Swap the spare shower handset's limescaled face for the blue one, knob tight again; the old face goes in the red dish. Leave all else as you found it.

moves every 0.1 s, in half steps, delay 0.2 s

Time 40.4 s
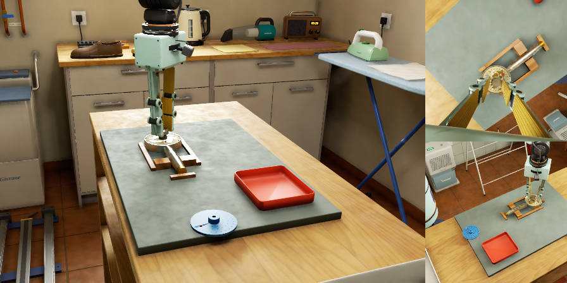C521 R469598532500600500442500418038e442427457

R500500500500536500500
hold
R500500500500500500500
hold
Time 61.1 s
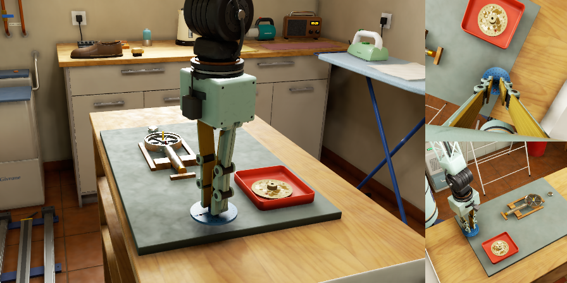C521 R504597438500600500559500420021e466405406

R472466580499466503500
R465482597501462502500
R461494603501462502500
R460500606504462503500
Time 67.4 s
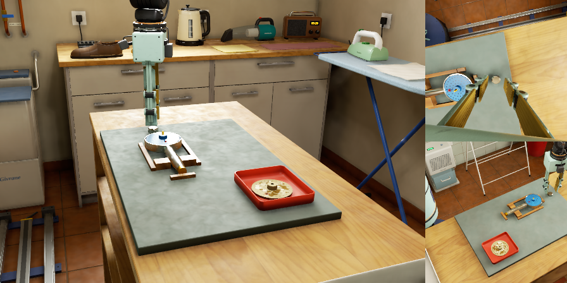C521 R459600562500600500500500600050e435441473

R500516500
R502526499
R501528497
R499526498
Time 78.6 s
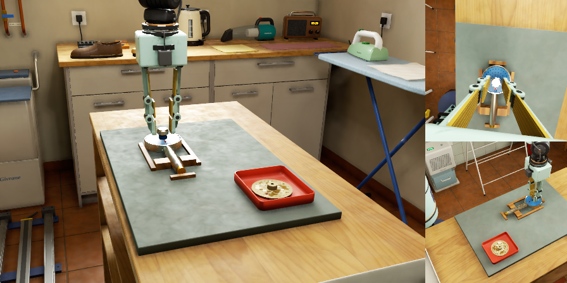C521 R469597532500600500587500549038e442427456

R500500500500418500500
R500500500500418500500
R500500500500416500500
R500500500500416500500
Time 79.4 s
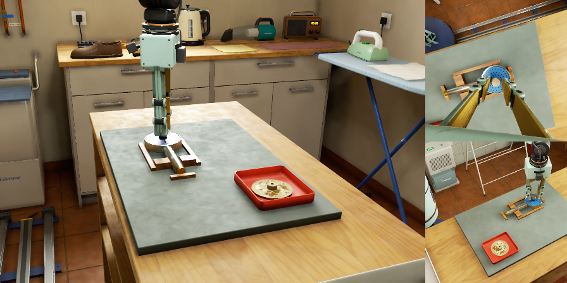C521 R469597533500600500493500600038e442427456

hold
R500500500
hold
R500500500500500500480
R500500500
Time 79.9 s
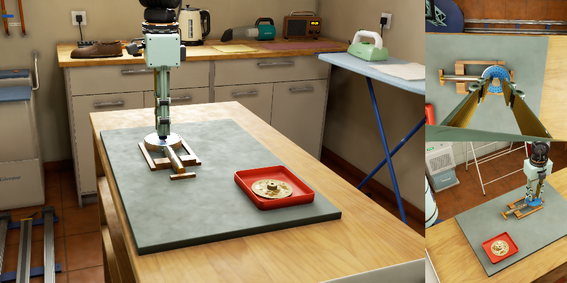C521 R469597533500600500478500598038e442427456

hold
hold
hold
hold
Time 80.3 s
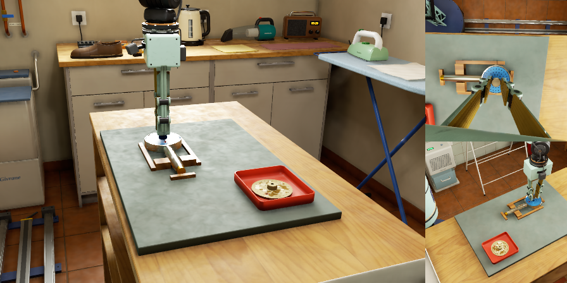C521 R469597533500600500478500598029e442427456

R500500500500518500500
R500500500500550500500
R500500500500576500500
R500500500500584500500
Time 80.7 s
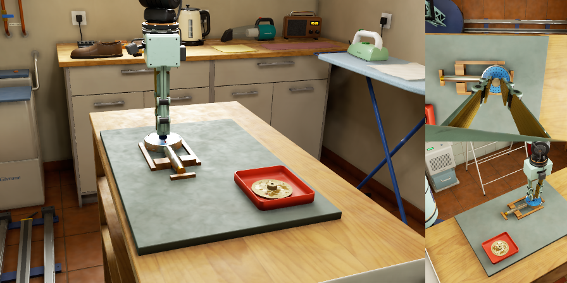C521 R469597533500600500487500599029e442427456

R500500500500584500500
R500500500500584500500
R500500500500584500500
R500500500500584500500
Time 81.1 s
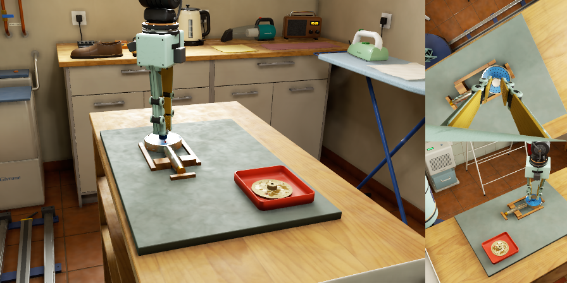C521 R469597533500600500551500586029e442427456

R500500500500584500500
R500500500500584500500
R500500500500584500500
R500500500500584500500
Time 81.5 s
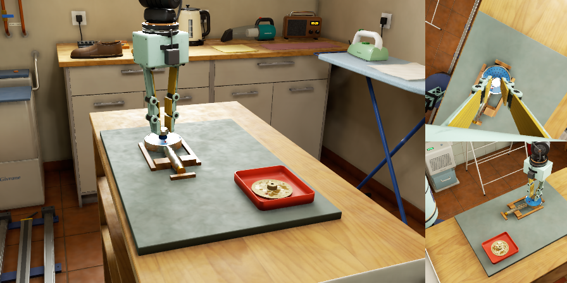C521 R469597533500600500591500542029e442427456

R500500500500584500500
R499500498500584500500
R499500498500584500500
R500500500500584500500
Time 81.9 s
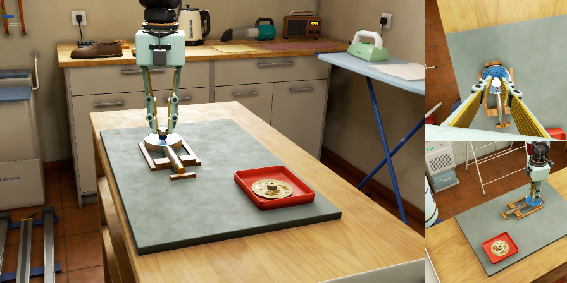C521 R469597533500600500598500483029e442427456

R500502500500584500500
R500502500500584500500
R500500500500584500500
R500500500500584500500
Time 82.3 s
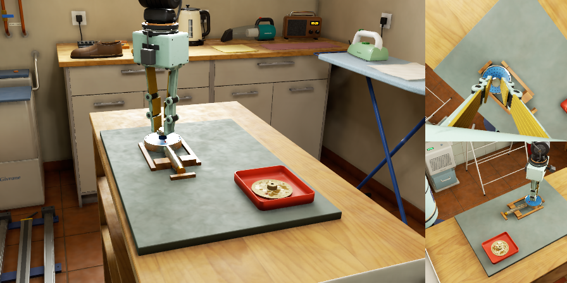C521 R469597532500600500576500436029e442427456

R500500500500584500500
R500500500500584500500
R500502500500584500500
R500500500500584500500
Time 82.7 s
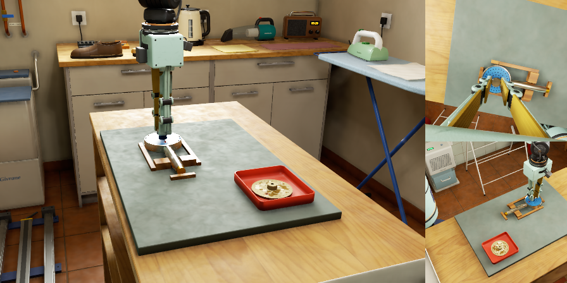C521 R469597532500600500526500404029e442427456

R500500500500584500500
R500500500501584502500
R500500500500584500500
R500500500500584500500
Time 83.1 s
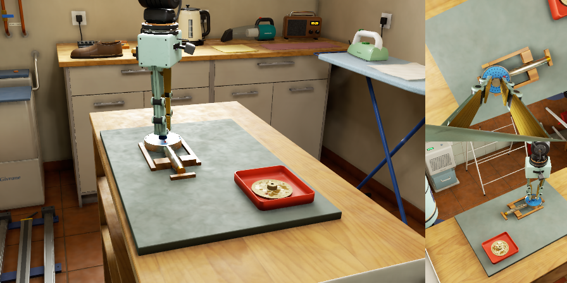C521 R469597532500600500460500408029e442427456

R500502500500584500500
R500500500500584500500
R500502500500584500500
R500502500500584500500
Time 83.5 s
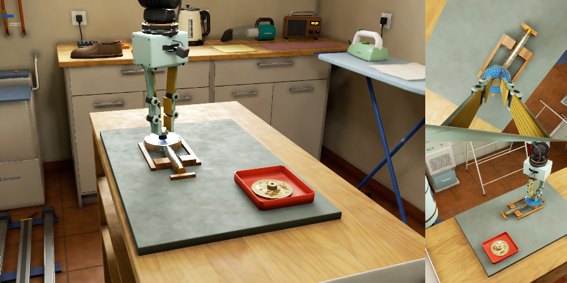C521 R469597532500600500419500441029e442427456

R500500500500584500500
R500500500500582500500
R500500500502554499500
R500500500500522500500
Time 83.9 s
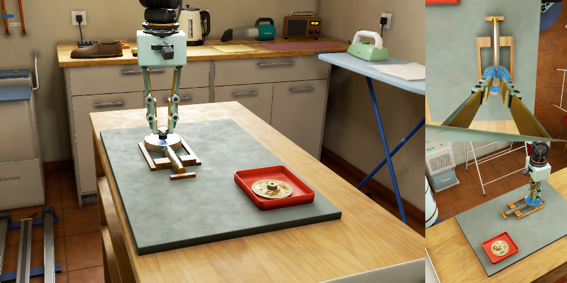C521 R469597532500600500400500504029e442427457

R500500500500504500500
hold
R500500500500500500510
R500500500500500500509
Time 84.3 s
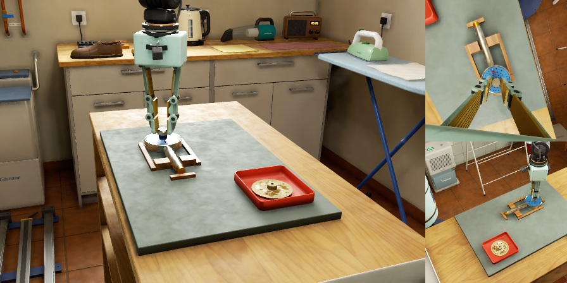C521 R469597532500600500401500514029e442427456

hold
R500500500
R500500500500496500500
R500500500500470500500
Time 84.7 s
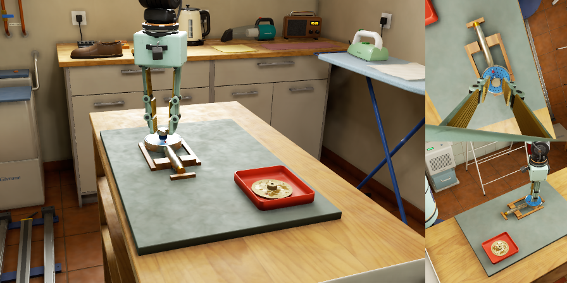C521 R469597532500600500401500514038e442427456

R500500500500438500500
R500500500500420500500
R500500500500416500500
R500500500500416500500
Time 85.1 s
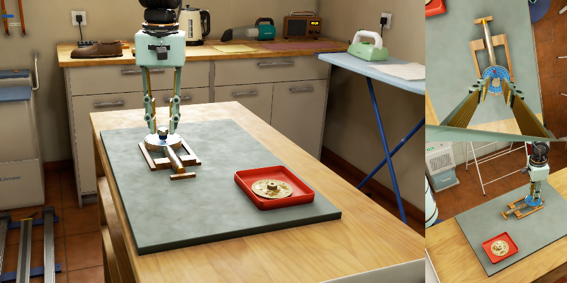C521 R469597532500600500401500486038e442427456

R500500500500414500500
R500500500500416500500
R500500500500416500500
R500500500500416500500
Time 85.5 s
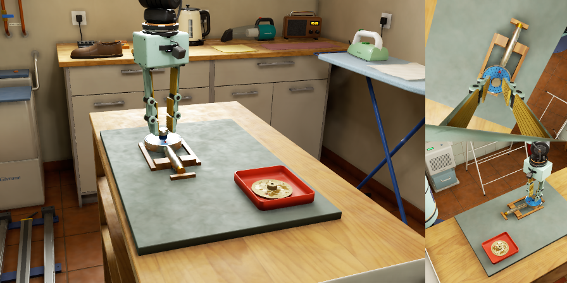C521 R469597532500600500427500432038e442427456

R500500500500416500500
R500500500500416500500
R500500500500416500500
R500500500500416500500
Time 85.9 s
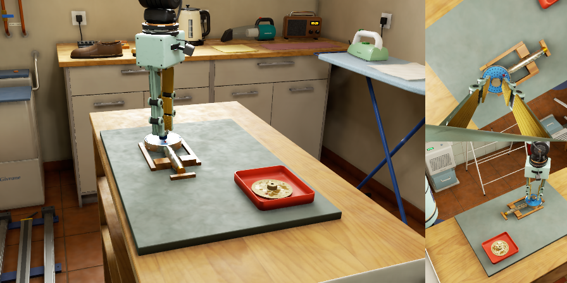C521 R469597532500600500479500402038e442427456

R500500500500416500500
R500500500500416500500
R500500500500416500500
R500500500500416500500
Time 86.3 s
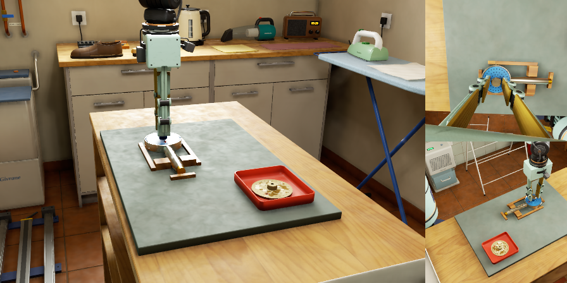C521 R469597532500600500545500411038e442427456

R500500500500418500500
R500500500500416500500
R500500500500416500500
R500500500500416500500
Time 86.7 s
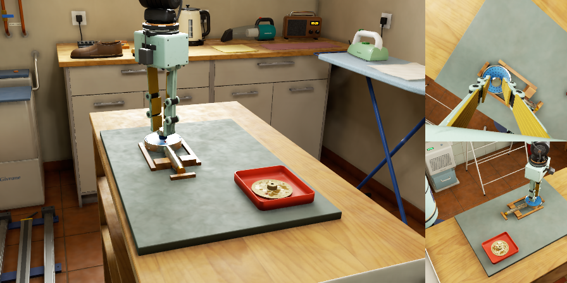C521 R469597532500600500584500445038e442427456

R500500500500416500500
R500500500500416500500
R500500500500416500500
R500502500500416500500
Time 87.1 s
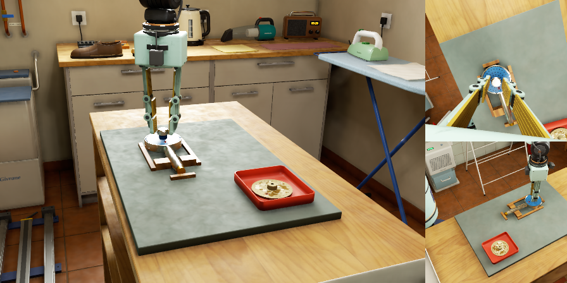C521 R469597532500600500600500503038e442427456

R500502500500416500500
R500500500500416500500
R500498500502418499500
R500500500502416499500
